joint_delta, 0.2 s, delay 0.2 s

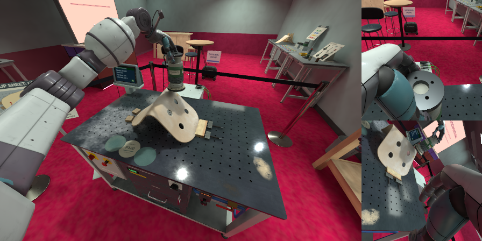R joints -29 66 70 133 -75 59 136, 469 -438 1225, 50 0 -87, 49 83 28, 64, tips 22 16 153, 30 100 154, 6 100 155. L joints 102 42 -57 72 78 -67 42, 939 252 1310, 8 -53 -85, -99 -11 -3, 72, tips 15 -13 152, 28 -107 155, 6 -104 154. Torso joints 513. Base. Head 14 40. Camera 178 22 1493, 74 19 -65, 25 -97 0

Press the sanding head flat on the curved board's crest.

R499494499502501501496501t500500500i500500500m500500500 L519409474386444536516485t507476498i501519499m500505499 T501 B500500500
